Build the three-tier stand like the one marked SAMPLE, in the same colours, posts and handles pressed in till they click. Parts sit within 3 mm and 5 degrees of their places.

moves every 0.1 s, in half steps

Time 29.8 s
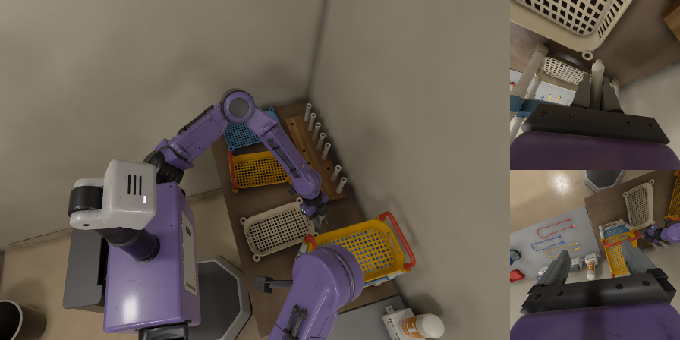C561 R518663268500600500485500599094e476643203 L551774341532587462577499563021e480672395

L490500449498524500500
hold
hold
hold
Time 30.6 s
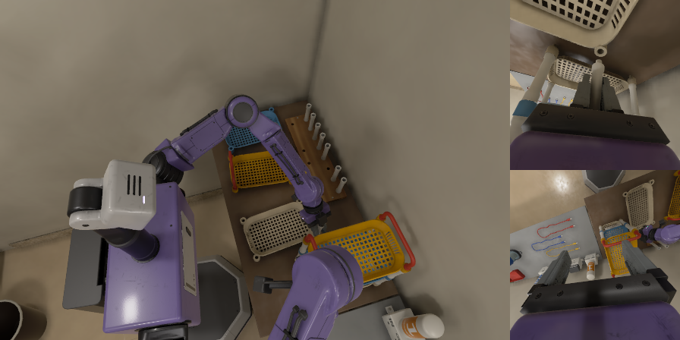C561 R518663267500600500485500599094e476642203 L549777332526587457586500552021e482676394

L500542502
L500536502
L500534500
L500534498
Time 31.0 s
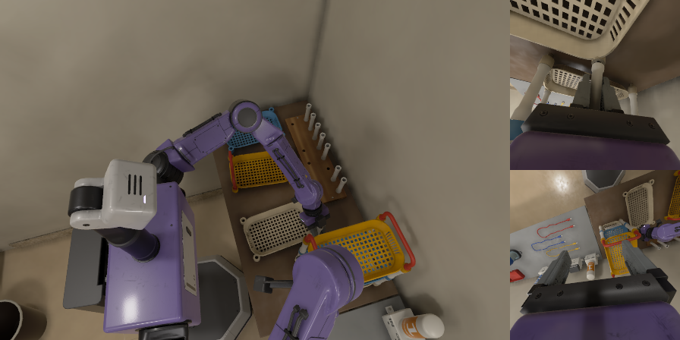C561 R518664268500600500485500599094e476642203 L549783333525587457586501552021e484681394

L502534496
L500530498
hold
hold
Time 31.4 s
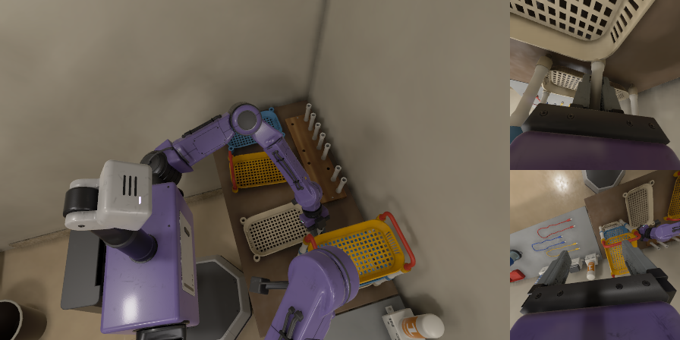C561 R516663267501600500485500599094e476642203 L550785332527586457585500552021e485683393

L498526502
L496518502
L496508504
L496498504
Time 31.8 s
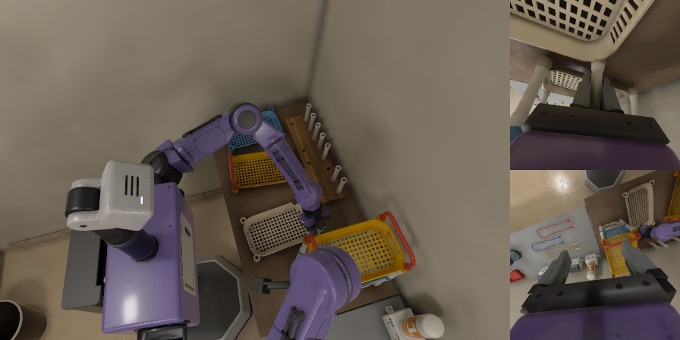C561 R517663267500600500485500599094e476643203 L550785332526586457586500552021e485682393

L496488504
hold
L498488500
hold
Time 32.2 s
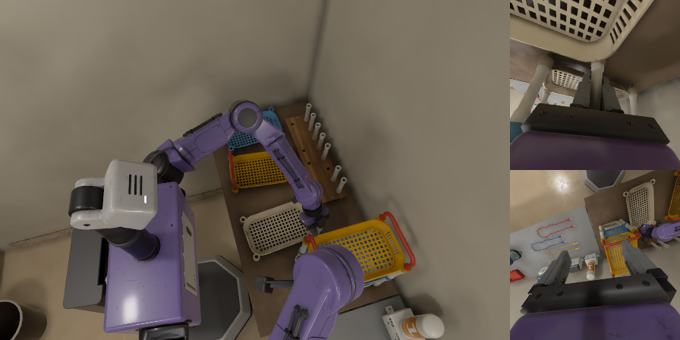C561 R518664267500600500485500599094e476643203 L549784333526587457586500552021e484681394

hold
hold
L500508500
L500512500500500500519
